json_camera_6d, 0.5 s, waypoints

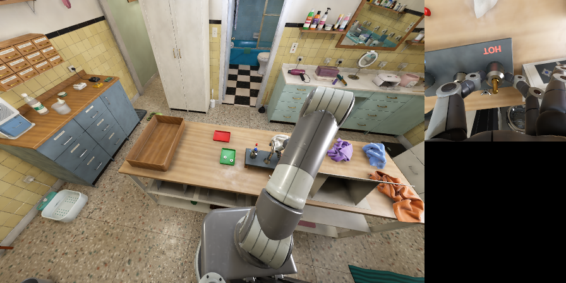R 488 105 960, 0 63 77, 92 30 -25, 38, tips 0 -32 176, 30 121 161, 0 29 178, -30 123 158. Base. Camera 924, 0 -63 -77
{"arm": {"position": [0.488, 0.105, 0.960], "rotation": [0.388, -0.714, 0.582, 0.921, 0.299, -0.248], "gripper": 0.038, "thumb": [0.000, -0.032, 0.176], "index": [0.030, 0.121, 0.161], "middle": [0.000, 0.029, 0.178], "ring": [-0.030, 0.123, 0.158]}, "base": [0.000, 0.000, 0.000]}

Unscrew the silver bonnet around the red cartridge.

{"arm": {"position": [0.488, 0.104, 0.960], "rotation": [-0.489, -0.670, 0.558, 0.872, -0.379, 0.310], "gripper": 0.022, "thumb": [0.000, -0.017, 0.172], "index": [0.030, 0.109, 0.169], "middle": [0.000, 0.007, 0.171], "ring": [-0.030, 0.107, 0.169]}, "base": [0.000, 0.000, 0.000]}
